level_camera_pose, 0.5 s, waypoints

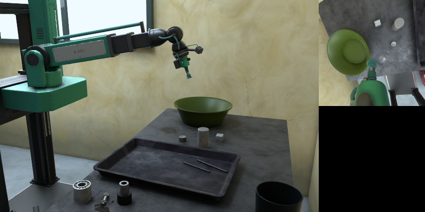R 128 251 1306, 33 94 -2, -41 12 -90, 40. Camera 508, 0 28 96, 100 0 0
R532563576533594498459512410040

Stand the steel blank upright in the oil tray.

R536593541547587484441518422040
